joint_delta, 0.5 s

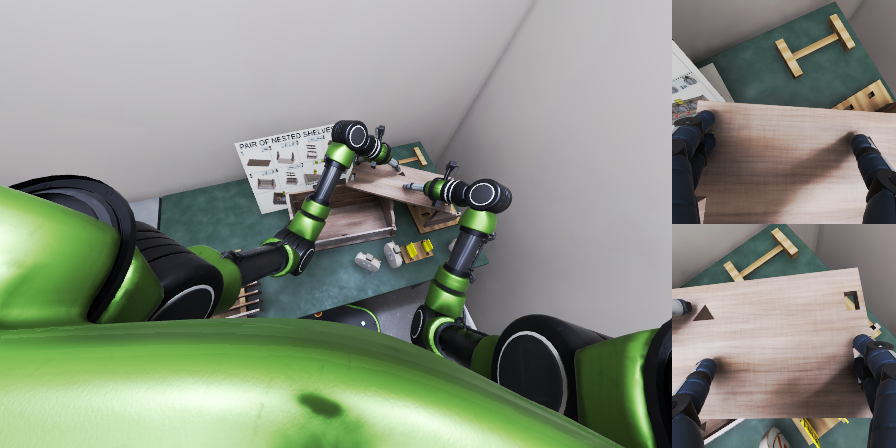R joints 8 3 123 46 -95 92, 557 -195 234, 52 2 -85, -6 -100 -6, 126, tips 0 -72 145, 12 71 147, -12 71 147. L joints -17 22 99 38 -86 100, 639 -18 232, 44 -12 -89, -12 -99 7, 126, tips 0 72 146, 12 -71 147, -12 -71 147. Torso joints 678. Base. Camera 95 13 861, 41 9 -91, 21 -98 0

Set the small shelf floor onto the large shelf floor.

R501500501493498500500t500500500m500521489 L502502498497495496499t500500500i500501500m500478489 B482510491
